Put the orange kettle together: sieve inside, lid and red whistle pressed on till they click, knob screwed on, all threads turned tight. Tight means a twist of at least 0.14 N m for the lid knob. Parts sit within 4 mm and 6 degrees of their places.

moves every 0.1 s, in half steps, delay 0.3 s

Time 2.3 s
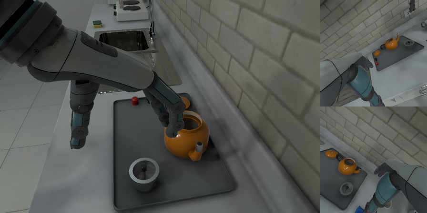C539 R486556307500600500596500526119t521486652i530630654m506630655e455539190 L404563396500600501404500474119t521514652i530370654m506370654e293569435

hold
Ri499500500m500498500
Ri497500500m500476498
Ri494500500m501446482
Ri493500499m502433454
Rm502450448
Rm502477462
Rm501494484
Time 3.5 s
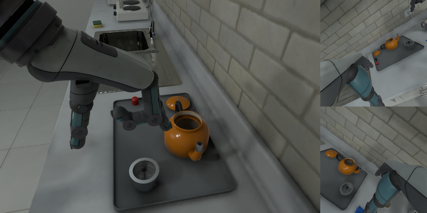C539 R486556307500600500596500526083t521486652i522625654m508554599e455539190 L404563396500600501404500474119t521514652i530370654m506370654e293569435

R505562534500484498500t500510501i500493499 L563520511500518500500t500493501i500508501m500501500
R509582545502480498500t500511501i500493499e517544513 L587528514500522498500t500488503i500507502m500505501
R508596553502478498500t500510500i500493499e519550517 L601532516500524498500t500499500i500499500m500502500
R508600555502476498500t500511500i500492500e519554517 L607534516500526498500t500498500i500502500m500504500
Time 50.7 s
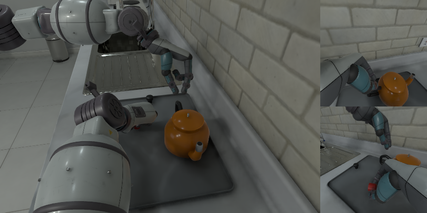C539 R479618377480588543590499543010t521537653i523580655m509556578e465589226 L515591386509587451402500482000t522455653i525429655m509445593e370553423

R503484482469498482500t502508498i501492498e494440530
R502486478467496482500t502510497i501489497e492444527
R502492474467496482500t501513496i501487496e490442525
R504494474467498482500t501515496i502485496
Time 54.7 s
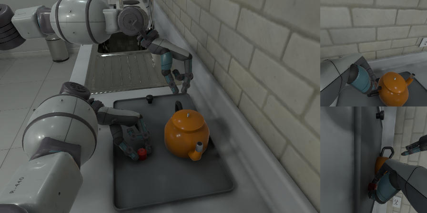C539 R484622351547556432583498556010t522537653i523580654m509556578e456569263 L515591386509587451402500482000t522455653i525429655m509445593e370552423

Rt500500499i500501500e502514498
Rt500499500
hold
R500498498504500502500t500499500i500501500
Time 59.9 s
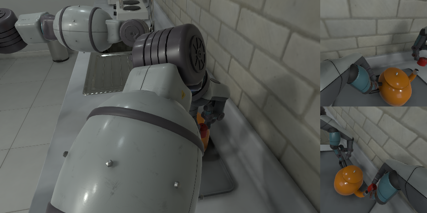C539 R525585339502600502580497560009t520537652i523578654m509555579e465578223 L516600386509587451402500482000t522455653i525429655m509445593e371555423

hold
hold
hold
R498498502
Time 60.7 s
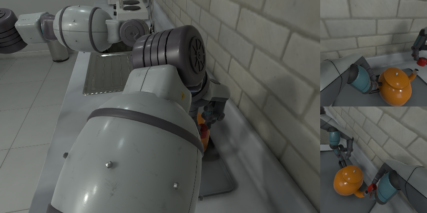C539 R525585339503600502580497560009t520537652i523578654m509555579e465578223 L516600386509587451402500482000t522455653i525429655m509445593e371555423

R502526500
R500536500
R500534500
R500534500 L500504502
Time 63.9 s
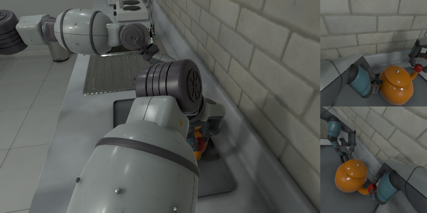C539 R525598339502600502580497560009t521538652i523578654m509556579e466586221 L515603387509586451402500482011t521464653i523420654m509445593e370557424

R502498500e501482492
Re501456484
Re500444478
Re498436476
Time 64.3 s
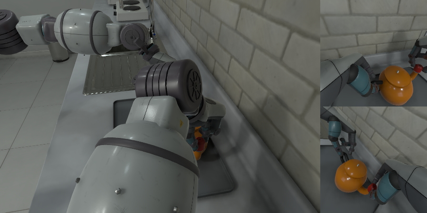C539 R525598339502600502580497560009t521538652i523578654m509556579e466586221 L516603387509586451402500482010t521463653i523420655m509445593e370556424

Re496434478
R500498498e495434484
Re493436485
Re491436487
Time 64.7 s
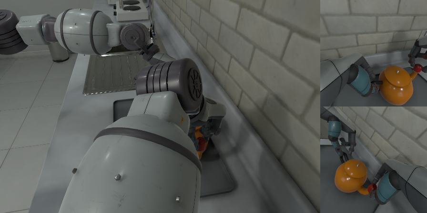C539 R525598339502600501580497560009t520538652i523578654m509556579e466576218 L516603387509586451402500482010t521463653i523421655m509445593e370556424

R500496498e491448489
Re494472494
hold
hold
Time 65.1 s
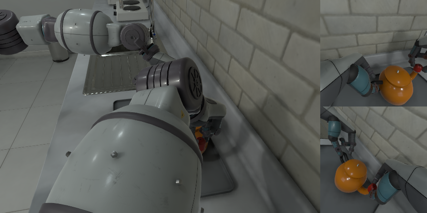C539 R525598339502600501580497560009t520538652i523578654m509556579e464563215 L516603387509586451402500482010t521463653i523421655m509445593e370557424

hold
hold
R498498500
hold
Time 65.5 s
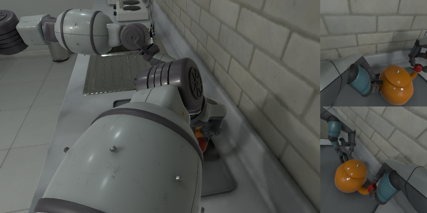C539 R525598339502600502580497560009t520538652i523578654m509556579e464559214 L516603387509586451402500482010t521463653i523421655m509445593e370557424

hold
hold
R500498500t505531489i506469488 L500486500
Rt502514496i502486496 L498472502t500504500i499496500
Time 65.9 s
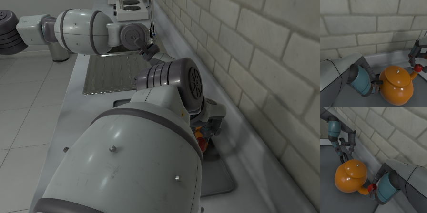C539 R525598339502600502580497560009t520538652i523578654m509556579e464559214 L516603387509586451402500482010t521463653i523421655m509445593e370557424

Rt499500500i499500500 L487460511506498500500t500507500i499493500
R498500502502500500500t498499500i496500500 L474464526512498503500t500509500i499492500
R498498498508504503500i499501500 L456478547520498503500
R500500494514508507500t500500499i499500499 L443502562528498506500
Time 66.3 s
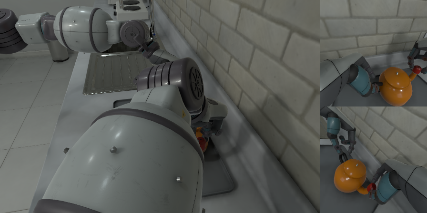C539 R525597339502600502580497560010t522537652i526579655m509556579e464559214 L516600387509587451402500482012t521465654i523419655m509445593e370556423

R503502492519512509500t501499499i499501499 L435520571534498507500
R502502494523514512500t501496499i499503499 L432526573536498507500
R502502494527516512500t501496500i499503500 L435530571536496507500
R503504492527516514500 L439530566536496507500e453496515
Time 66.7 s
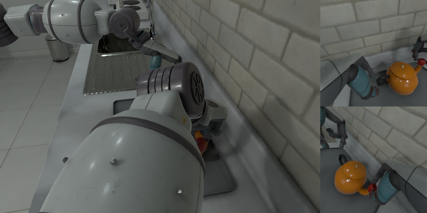C539 R525597339499600508582496557013t520535652i523581655m509556579e464561212 L506597398508593465402501480023t521472653i522412655m509445593e363551425

R503504492529516514500t500498501m500499505e499528460 L452534553534498507500e463500511
R503506492529518514500m500498509 L463536539530498506500e473502508
R503504492531518514500t501499501m500498509 L478536522520498503500
R501506492531518514500t501500501m499499508 L489534509
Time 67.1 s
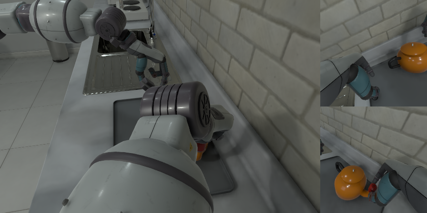C539 R525597338492596526588494547018t521532652i523584654m509556579e464567206 L493603413505599489402503478023t521472653i522412655m509445593e352548429

R502508494531518514500i500501500m499500505 L500520502
R500506494529518514500 L502508500
R500506494527516512500m500501502e496530472 L500500500
R500504494525514512500
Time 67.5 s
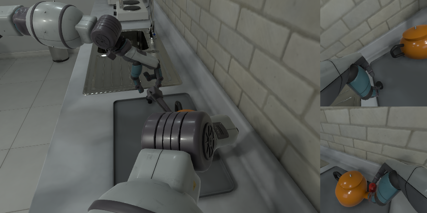C539 R525598338488587547594495534018t521530653i523585654m509554590e464573198 L489610417503600500403503477023t521472653i522412655m509445593e348549430

R500502496523512510500
R500506496519510509500m500500501
R500504498512508505500
hold
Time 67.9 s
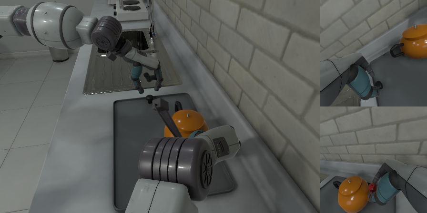C539 R525598337487576564597498523019t521531653i523586654m508554592e463580191 L489611417503600500403503477023t521472653i522412655m509445593e348549430

R498498502500500500500
R500500500
hold
hold
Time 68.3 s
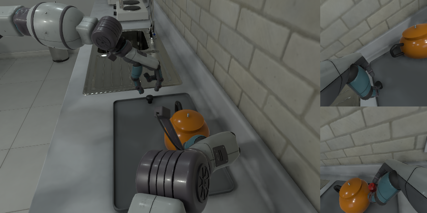C539 R525599337487571570598500518019t521531653i523586654m508554593e463584189 L489611417503600500403503477023t521472653i522412655m509445593e348549430

hold
L502516500
L502534502
L502544502
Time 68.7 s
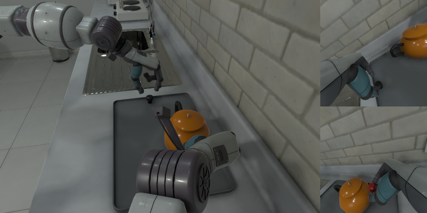C539 R525599337487571569598500519019t521531653i523586654m508554593e463584189 L489611418503600500403503477023t521472653i522412655m509445593e348549430

L502538502
L500528500
L498520498
L498512500
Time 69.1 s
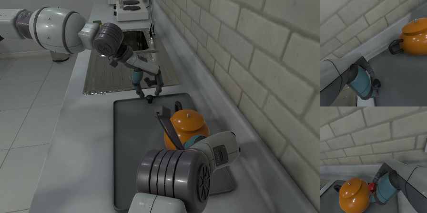C539 R525599337487571569598500519019t521531653i523586654m508554593e463584189 L489617418503600500403503477023t521472653i522412655m509445593e349551430

L500506500
hold
hold
hold
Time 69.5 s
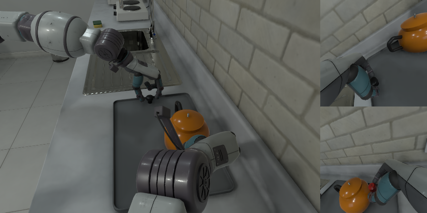C539 R525599337487571569598500519019t521531653i523586654m508554593e463584189 L489621418503600500403503477023t521472653i522412655m509445593e349552431

hold
hold
L500498502
hold
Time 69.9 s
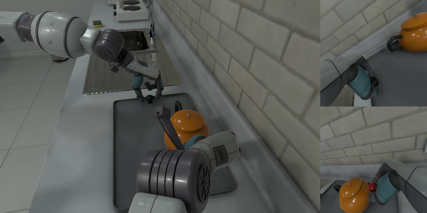C539 R525599337487571569598500519019t521531653i523586654m508554593e463584189 L489621418503600500403503477023t521472653i522412655m509445593e349552431

hold
hold
Lt500496500i500503500
Lt501493500i501507500
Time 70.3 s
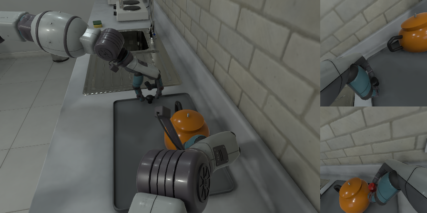C539 R525599337487571569598500519019t521531653i523586654m508554593e463584189 L489621418503600500403503477023t521472653i522412655m509445593e349552431

Lt500490500i501510500
Lt500494500i501507500
Lt500500499i500502500
Lt501493498i501509498m500501498
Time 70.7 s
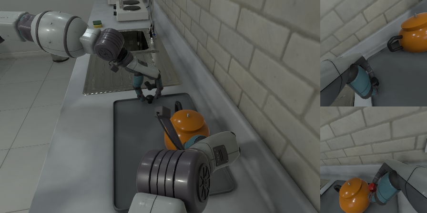C539 R525599337487571569598500519019t521531653i523586654m508554593e463584189 L489621418503600500403503477016t521468654i523417655m509445593e349552431

Lt502484496i503516495m500501496
Lt502478494i504521493
Lm500500496
Lt502477493i503521493m500500496
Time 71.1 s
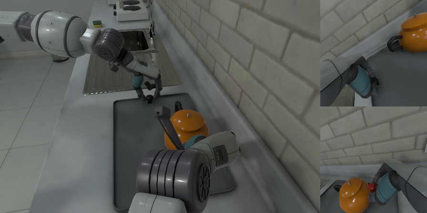C539 R525599337487571569598500519019t521531653i523586654m508554593e463584189 L489621418503600500403503477013t521466653i523420655m509446592e349552431

Lm500500496
Lt502478494m500500496
hold
Lm500500496
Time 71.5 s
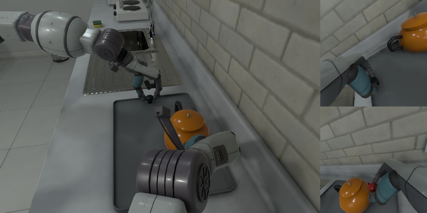C539 R525599337487571569598500519019t521531653i523586654m508554593e463584189 L489621418503600500403503477011t522465653i524421655m509446587e349552431

L500490498
L500472498m500500496
L507450486
L516436469e519476487
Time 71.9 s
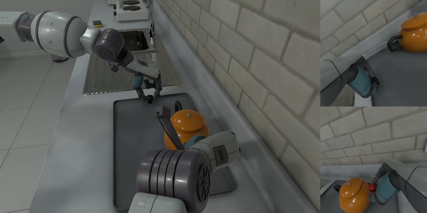C539 R525599337487571569598500519019t521531653i523586654m508554593e463584189 L489621418503600500403503477011t522465653i524421655m509446583e349552431

L530430446m500498499e538466479
L541436429502498502500e550462472
L548440417
L549446413500496500500
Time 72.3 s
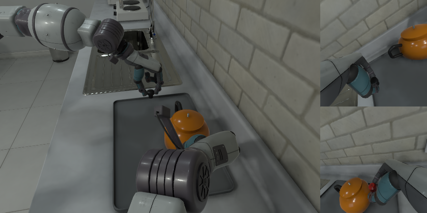C539 R525599337487571569598500519019t521531653i523586654m508554593e463584189 L491610414503600500403503477011t522465653i524421655m509446580e350549430

R500500500 L549446413
L549448411500496500500
L551450412
L551450412500496500500e562464448
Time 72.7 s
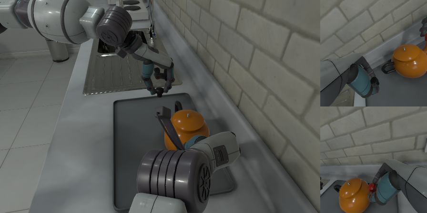C539 R525599337487571569598500519019t521531653i523586654m508554593e463584189 L501598398503600501403503475012t522465653i524421655m509444579e361541423

L549454413e560470448
L546458417500496500500e556472448
L542466427
L537474437500498498500
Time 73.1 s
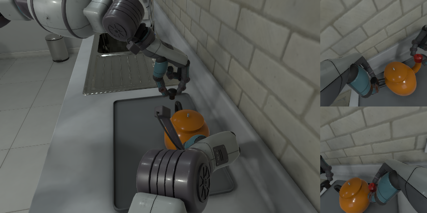C539 R525599337487571569598500519019t521531653i523586654m508554593e463584189 L511588380502600501404503473012t522465653i524421655m509444579e373532413

L526490452500498498500e536506477
L516506469e529522492
L509516489t503478493e518524501
hold
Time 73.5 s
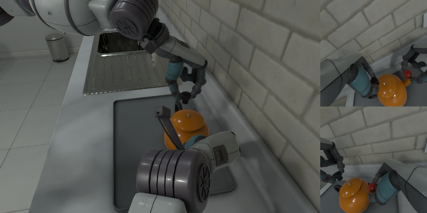C539 R525599337487571569598500519019t521531653i523586654m508554593e463584189 L519582366503600501404503471012t522465653i524421655m509444579e384527403

L500502500
hold
hold
L500512500
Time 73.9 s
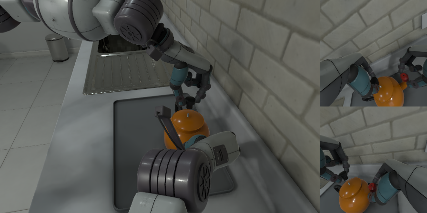C539 R525599337487571569598500519019t521531653i523586654m508554593e463584189 L521584363503600501404503471012t522465653i524421655m509444579e387530402

L500522502
L498528502
L498526502
L500522502
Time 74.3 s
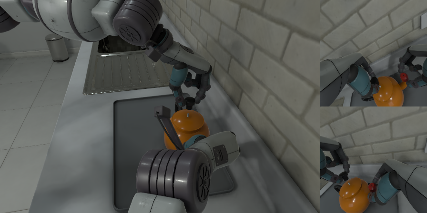C539 R525599337487571569598500519019t521531653i523586654m508554593e463584189 L520585363503600501404503471012t522465653i524421655m509444579e387530402

L500516500
hold
hold
L500500500
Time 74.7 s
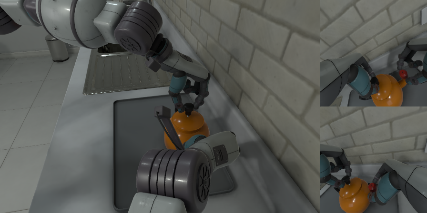C539 R525599337487571569598500519019t521531653i523586654m508554593e463584189 L520590363503600501404503471012t522465653i524421655m509444579e387532403

hold
hold
L500506500
L500510500
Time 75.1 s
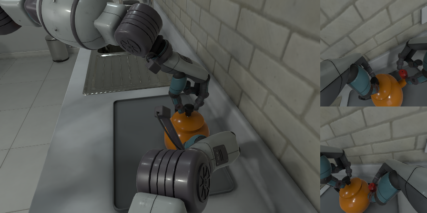C539 R525599337487571569598500519019t521531653i523586654m508554593e463584189 L520591363503600501404503471012t522465653i524421655m509444579e387532403

hold
hold
L500502498500500502500
hold
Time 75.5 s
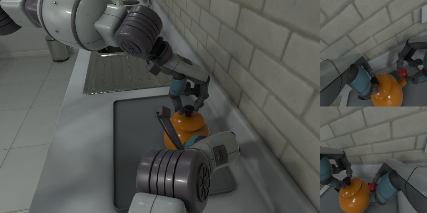C539 R525599337487571569598500519019t521531653i523586654m508554593e463584189 L520592363503600501404503471012t522465653i524421655m509444579e387533403

hold
Lt501497499i501503499m500500501
Lt500504500i500496500m500500503
Lt500505500i500496500m500500504
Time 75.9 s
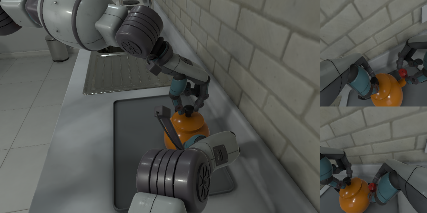C539 R525599337487571569598500519019t521531653i523586654m508554593e463584189 L520592363503600501404503471012t522465653i524421655m509444579e388533403

Lt501503500
Li499498500m500500503
Lt502501500i499499500
Lt501499500i499501500m500500502
